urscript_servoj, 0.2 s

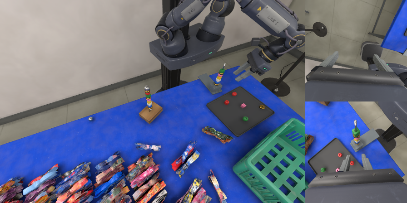R joints -28 56 -4 73 -24 91 -13, 462 -72 118, -32 -39 -86, -77 64 0, 35. L joints 11 7 -3 79 -19 90 -14, 406 401 323, 0 0 -100, 0 -100 0, 110. Torso joints 536. Base. Camera 698 -641 607, -54 25 -80, 51 86 -8
servoj([-0.4913, 0.9756, -0.0727, 1.2676, -0.4268, 1.5851, -0.2309]) # right
rq_move(175) # right
servoj([0.1854, 0.1248, -0.0491, 1.3707, -0.3334, 1.5623, -0.2454]) # left
rq_move(0) # left
set_torso([0.536])
set_base([0.000, 0.000, 0.0000])

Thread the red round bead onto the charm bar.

servoj([-0.4451, 1.0339, -0.0925, 1.1710, -0.3622, 1.6078, -0.1587]) # right
